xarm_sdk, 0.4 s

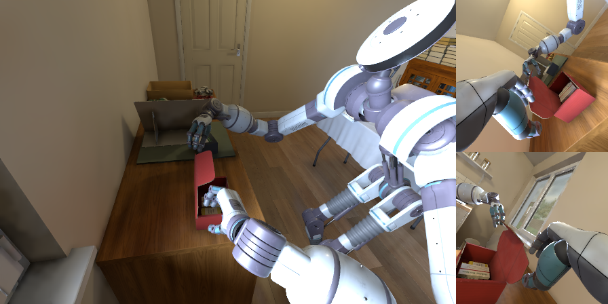R 759 -168 198, 27 61 -74, 36 65 67, 52, tips 21 22 154, 30 94 155, 6 95 154. L 720 221 202, 45 -40 -80, 4 90 -43, 52, tips 22 -22 153, 30 -94 154, 6 -94 154. Base. Camera 752 654 726, -13 -82 -56, -99 13 4
right.set_servo_cartesian([759.2, -167.9, 197.5, 137.8, -2.5, 153.3])
right.set_gripper_position(373)
right.move_thumb(21.0, 21.6, 153.7)
right.move_index(30.0, 94.0, 154.7)
right.move_middle(6.1, 94.5, 154.0)
left.set_servo_cartesian([720.2, 221.2, 202.4, -151.5, 25.0, -169.7])
left.set_gripper_position(369)
left.move_thumb(21.8, -22.2, 153.2)
left.move_index(29.9, -94.2, 154.4)
left.move_middle(6.2, -94.3, 154.4)
base.move(0.0, 0.0, 0.0)

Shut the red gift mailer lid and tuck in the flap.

right.set_servo_cartesian([750.1, -183.2, 183.1, 136.5, 26.0, 167.9])
right.move_thumb(21.1, 21.7, 153.8)
right.move_index(29.4, 94.2, 154.3)
right.move_middle(6.2, 94.6, 154.0)
left.set_servo_cartesian([734.7, 230.9, 175.5, -148.8, 51.3, -187.3])
left.set_gripper_position(370)
left.move_thumb(22.4, -22.3, 153.2)
left.move_index(29.9, -94.0, 154.4)
left.move_middle(6.2, -94.2, 154.3)
